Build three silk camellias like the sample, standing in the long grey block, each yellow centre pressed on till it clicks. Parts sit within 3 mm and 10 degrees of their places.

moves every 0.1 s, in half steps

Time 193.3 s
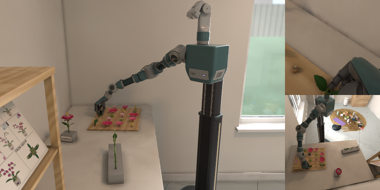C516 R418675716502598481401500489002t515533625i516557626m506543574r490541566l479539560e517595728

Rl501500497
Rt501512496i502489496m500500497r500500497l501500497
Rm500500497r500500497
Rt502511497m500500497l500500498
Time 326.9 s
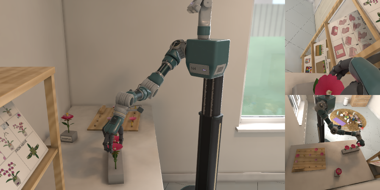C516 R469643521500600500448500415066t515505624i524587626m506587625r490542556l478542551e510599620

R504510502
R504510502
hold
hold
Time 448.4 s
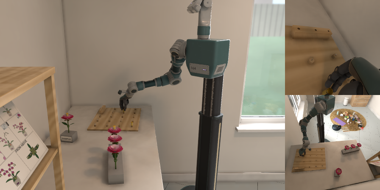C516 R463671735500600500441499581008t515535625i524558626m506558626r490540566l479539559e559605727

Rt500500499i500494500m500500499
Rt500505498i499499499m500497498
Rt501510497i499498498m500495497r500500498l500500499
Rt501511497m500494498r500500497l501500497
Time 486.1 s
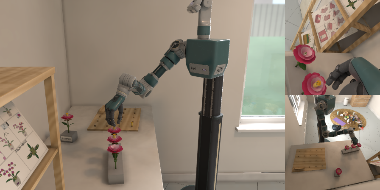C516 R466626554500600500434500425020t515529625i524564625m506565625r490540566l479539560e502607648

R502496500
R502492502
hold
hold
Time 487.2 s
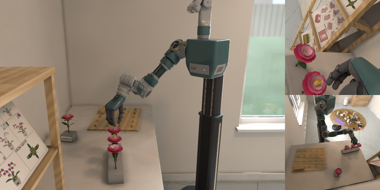C516 R467626555500600500434500425020t515529625i524564625m506565625r490540566l479539560e502607649

hold
R504498500
R502496500
R502494500
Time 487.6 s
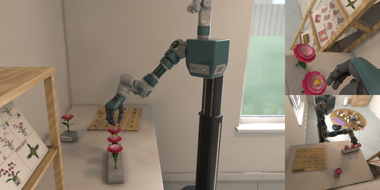C516 R467626555500600500434500425020t515529625i524564625m506565625r490540566l479539560e502607649

hold
R504494500
R504490500
R504482500
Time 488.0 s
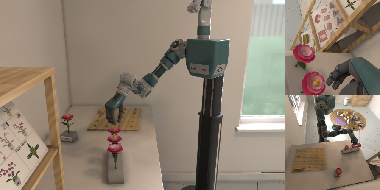C516 R467624555500600500434500425020t515529625i524564625m506565625r490540566l479539560e501607649

R504478500
R502484498
hold
hold
R504498500
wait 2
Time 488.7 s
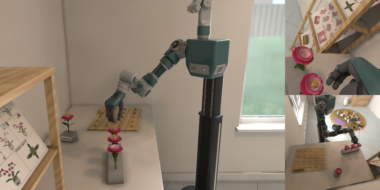C516 R467622555500600500434500425020t515529625i524564625m506565625r490540566l479539560e501606648

R503518494
R501538490
R501552486
R499552486
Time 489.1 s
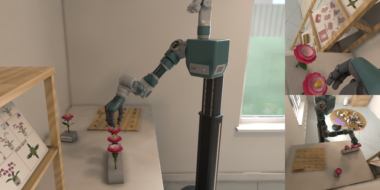C516 R466629553500600501434500425020t515529625i524564625m506565625r490540566l479539560e502607648

R501538490
R502520496
R502510498
R504506500
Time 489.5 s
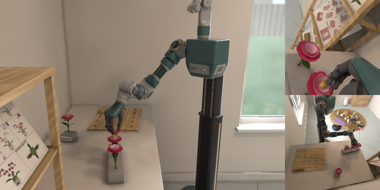C516 R466635551500600501434500425020t515529625i524564625m506565625r490540566l479539560e504609647

R504502500
hold
hold
R502500500
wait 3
R504500502
R504500504
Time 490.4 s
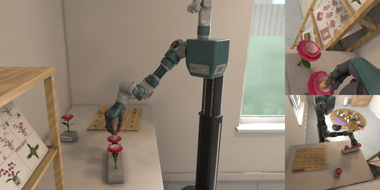C516 R466636552500600500434500425020t515529625i524564625m506565625r490540566l479539560e504609648

hold
R504500502
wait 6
R502498500
hold
R502496500
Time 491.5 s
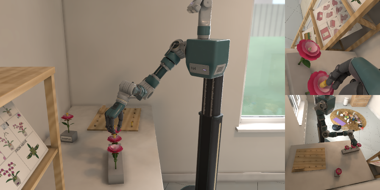C516 R466636552500600500434500425020t515529625i524564625m506565625r490540566l479539560e504609648

R504494500
R504490500
R504482500
R504476500
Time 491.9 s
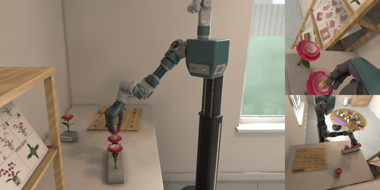C516 R466634552500600500434500425020t515529625i524564625m506565625r490540566l479539560e504609648

R502484500
R502494500
hold
hold
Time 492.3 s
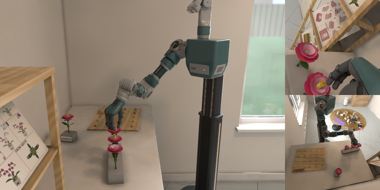C516 R466632552500600500434500425020t515529625i524564625m506565625r490540566l479539560e503608648

R507494517498498500500t500499500i500501500m500501500
R509492539498496500500
R512496569500492500500
R514504590502486500500
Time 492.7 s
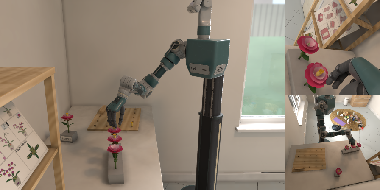C516 R468631563499600500438499422022t515528625i524565625m506565625r490540566l479539560e503610656

R517510602500482500500
R519514604500480500500
R519518604500478500500
R517522602500476498500
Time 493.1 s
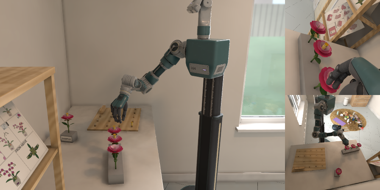C516 R471634586499600499450499413022t515528625i524565625m506566625r490540566l479539560e504609681

R517528602502474498500
R517530602502472500500
R515530602500472500500
R515530600500472498500
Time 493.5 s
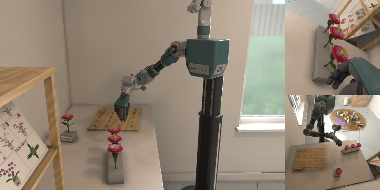C516 R473641609499600499469499405022t515528625i524565625m506566625r490540566l479539560e507600707

R517532600500470498500
R517532600500470498500
R515532600500472498500
R515532598500474500500
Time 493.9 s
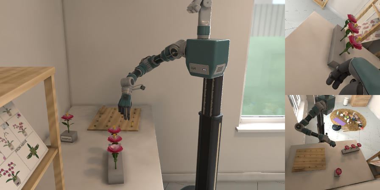C516 R476648631500600499491499400022t515528625i524565625m506566625r490540566l479539560e509581725

R515532598500474500500e528444549
R517530600500476500500e544474542
R517532602500478500500e559500537
R517534600502478500500
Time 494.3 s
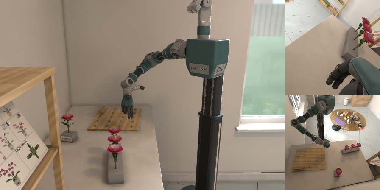C516 R479655653499600499508499400022t515528625i524565625m506566625r490540566l479539560e518574735

R515536596502480500500
R513536583502484498500
R509538555502490498500
R506538525
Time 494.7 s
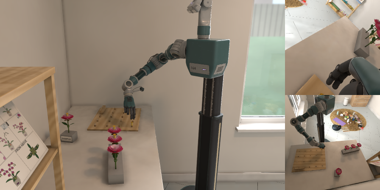C516 R481663669500600499518499402022t515528625i524565625m506566625r490540566l479539560e528577739

R503524506500498500500
hold
hold
hold
R498514500502500500500
